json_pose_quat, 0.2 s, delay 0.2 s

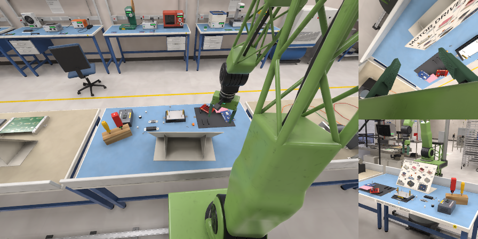R 481 -58 345, -1 0 -100, 49 87 -1, 96. Base. Camera 20 188 852, 67 -5 -74, -8 -100 0
{"arm": {"position": [0.481, -0.058, 0.345], "rotation": [0.004, -0.254, -0.967, 0.003], "gripper": 0.096}, "base": [0.000, 0.000, 0.000]}

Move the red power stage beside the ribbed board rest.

{"arm": {"position": [0.566, -0.071, 0.289], "rotation": [-0.001, -0.430, -0.903, 0.002]}}
